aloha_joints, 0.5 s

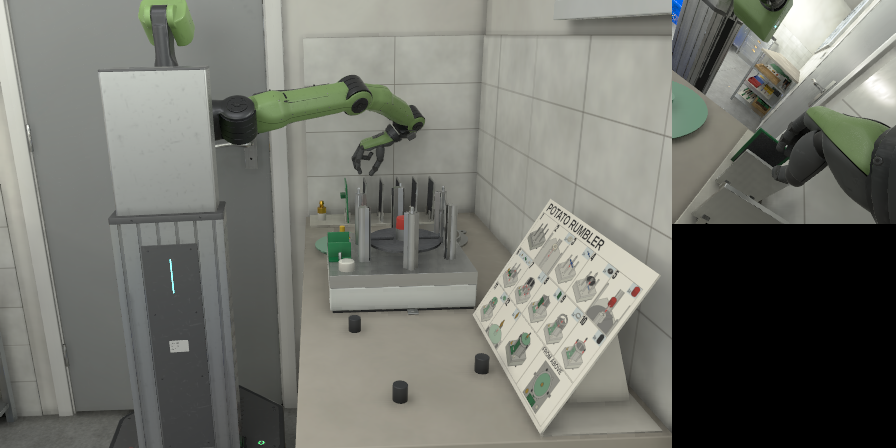R joints -53 110 44 100 39, 361 -554 933, 12 22 -97, 5 97 23, 22, tips 15 28 124, 23 65 125, 6 66 125, -10 40 66. Torso joints 605. Base. Camera -1568 -254 1360, 95 -10 -30, -11 -99 -2
[-0.927, 1.919, 0.767, 1.752, 0.677, 0.23, 0.015, 0.028, 0.124, 0.023, 0.065, 0.125, 0.006, 0.066, 0.125, -0.010, 0.040, 0.066, 0.605, 0.000, 0.000, 0.000]

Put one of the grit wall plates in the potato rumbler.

[-0.953, 1.908, 0.812, 1.670, 0.648, 0.23, 0.015, 0.028, 0.124, 0.023, 0.065, 0.125, 0.006, 0.065, 0.125, -0.010, 0.041, 0.065, 0.605, 0.000, 0.000, 0.000]
